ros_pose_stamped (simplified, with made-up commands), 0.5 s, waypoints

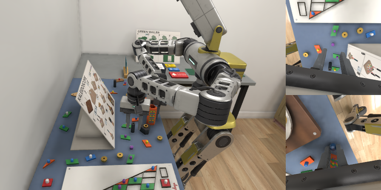R 256 -11 19, 6 24 -97, -97 26 0, 16. L 401 240 151, 0 1 -100, 98 -22 0, 35. Base. Camera 489 899 675, -15 -86 -49, -99 12 9
right_pose: {position: {x: 0.2559, y: -0.0115, z: 0.0194}, orientation: {x: -0.604, y: 0.787, z: 0.075, w: 0.097}}
right_gripper: {position: 0.0162}
left_pose: {position: {x: 0.4008, y: 0.2397, z: 0.1515}, orientation: {x: -0.782, y: -0.624, z: -0.003, w: 0.001}}
left_gripper: {position: 0.0354}
base: {forward: 0.0000, left: 0.0000, turn_left: 0.000}

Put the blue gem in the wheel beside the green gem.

right_pose: {position: {x: 0.2822, y: -0.0461, z: 0.0690}, orientation: {x: -0.609, y: 0.783, z: 0.076, w: 0.097}}
right_gripper: {position: 0.0122}
